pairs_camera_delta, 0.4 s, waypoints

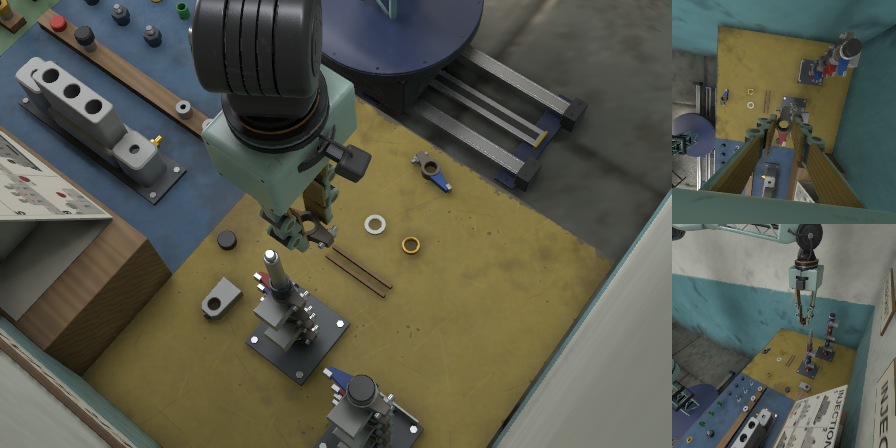R -34 -5 934, 7 40 92, -61 74 -28, 30. Camera 1223, -6 -40 -91

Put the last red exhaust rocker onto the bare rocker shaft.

position x=-35 y=+19 z=-4 rotation rx=+0.1 ry=-0.8 rz=+0.4 grip=-8
